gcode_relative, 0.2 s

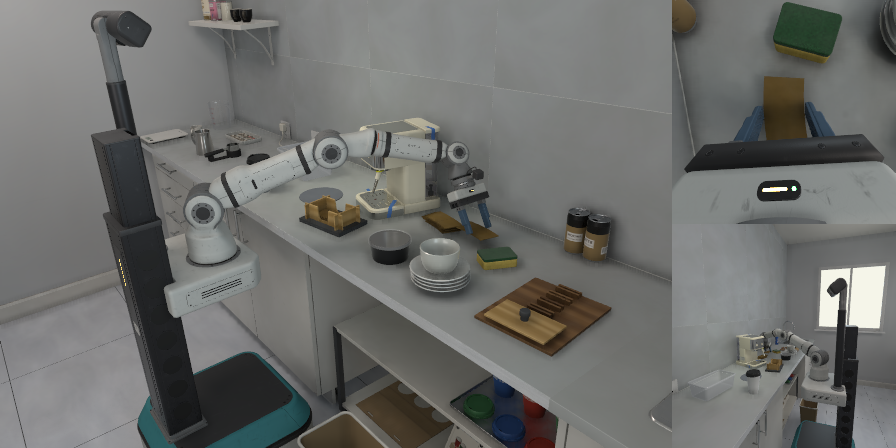R 697 -482 50, -5 -50 -86, -99 14 -2, 60. Base. Camera -471 -1466 758, 51 75 -41, 81 -58 -6

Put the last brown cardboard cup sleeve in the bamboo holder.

G91 G1 X-19.8 Y17.8 Z16.8 A0.1 B-2.1 C1.8 S56.7
